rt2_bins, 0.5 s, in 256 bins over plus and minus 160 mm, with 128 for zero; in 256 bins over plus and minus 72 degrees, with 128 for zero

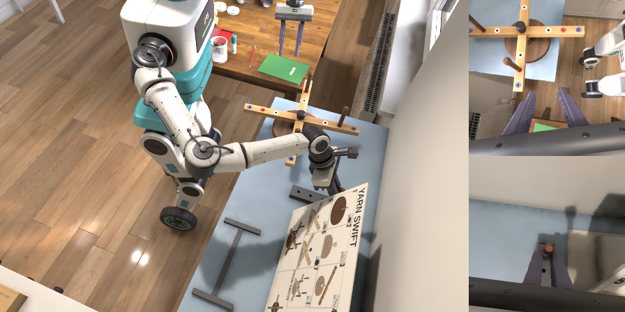R 647 -341 895, 46 -8 -88, -17 -99 0, 14. L 410 174 1014, 5 -36 -93, -99 -12 -1, 48. Base. Camera 437 -902 1810, -12 57 -81, 98 22 1

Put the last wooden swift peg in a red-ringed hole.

0 128 128 148 128 128 128 255 128 128 128 128 128 128 160 128 128 128
